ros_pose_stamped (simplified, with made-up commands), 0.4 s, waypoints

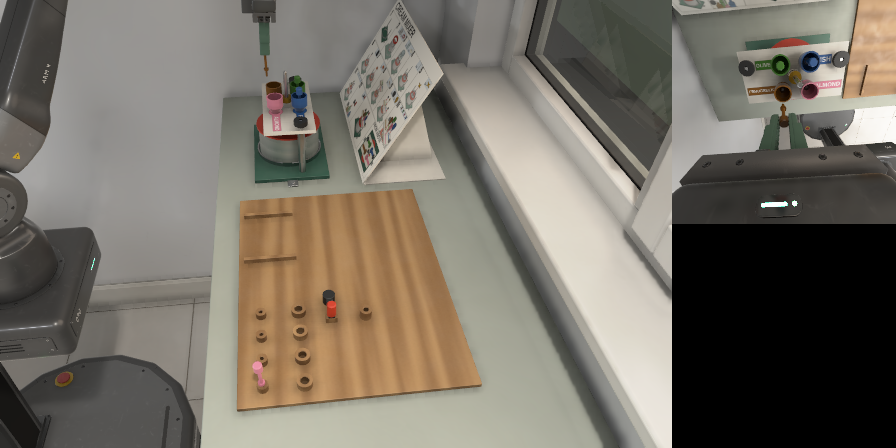R 536 417 255, -5 -3 -100, 0 -100 3, 13. Base. Camera 541 -761 773, 10 74 -66, 99 -12 0
pose: {position: {x: 0.5356, y: 0.4174, z: 0.2547}, orientation: {x: 1.000, y: -0.003, z: -0.026, w: 0.015}}
gripper: {position: 0.0128}
base: {forward: 0.0000, left: 0.0000, turn_left: 0.000}

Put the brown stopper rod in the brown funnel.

pose: {position: {x: 0.5476, y: 0.4148, z: 0.2302}, orientation: {x: 1.000, y: -0.002, z: -0.022, w: 0.012}}
gripper: {position: 0.0092}
base: {forward: -0.0001, left: 0.0000, turn_left: 0.000}
